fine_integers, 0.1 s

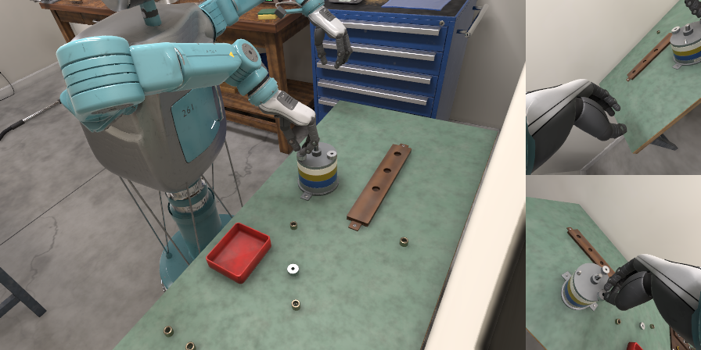R 487 -110 127, 1 0 -100, 100 -3 1, 0, tips 15 40 123, 24 55 125, 6 56 124. L 468 225 168, 0 0 -100, -97 25 0, 27, tips 15 -26 125, 23 -68 126, 6 -68 126. Base. Camera 722 -700 606, -38 66 -65, 91 39 -14
48683,-11042,12654,22472,21863,44,32,1520,4023,12270,2353,5520,12491,636,5592,12424,46799,22528,16824,-19241,24815,-20,2705,1498,-2581,12459,2342,-6809,12582,631,-6762,12551,0,0,0

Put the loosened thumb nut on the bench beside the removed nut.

48682,-11029,12646,22474,21861,50,0,1527,3962,12428,2403,5144,12536,672,5294,12541,46786,22557,16836,-19240,24813,-23,2717,1497,-2547,12465,2338,-6792,12604,622,-6741,12574,-12,-16,1
